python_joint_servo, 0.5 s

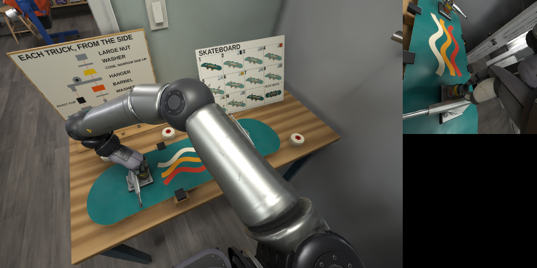R joints 111 -6 50 69 137 99 12, 436 28 125, -1 0 -100, -71 -70 1, 6, tips 13 26 104, 13 51 105, 6 38 52, -8 36 47. Torso joints 788. Base. Head -25 52. Camera 120 -33 634, 56 -26 -79, -42 -91 0
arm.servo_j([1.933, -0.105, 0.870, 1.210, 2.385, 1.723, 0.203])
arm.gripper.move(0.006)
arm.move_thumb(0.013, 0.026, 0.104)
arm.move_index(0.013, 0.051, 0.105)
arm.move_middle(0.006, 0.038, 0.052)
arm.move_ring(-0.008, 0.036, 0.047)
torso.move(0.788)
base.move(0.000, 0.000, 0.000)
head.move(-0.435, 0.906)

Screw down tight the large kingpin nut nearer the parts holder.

arm.servo_j([1.972, -0.123, 0.884, 1.307, 2.242, 1.700, 0.002])
arm.gripper.move(0.008)
arm.move_thumb(0.013, 0.024, 0.104)
arm.move_index(0.013, 0.053, 0.105)
